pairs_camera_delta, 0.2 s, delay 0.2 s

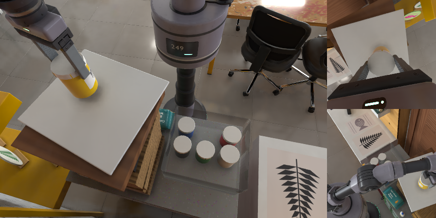R -234 -106 483, 8 48 88, -88 -39 29, 80. Camera 1841, -7 -48 -87

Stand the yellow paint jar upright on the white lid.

position x=-21 y=+14 z=+24 rotation rx=-0.3 ry=+1.0 rz=+2.3 grip=-10
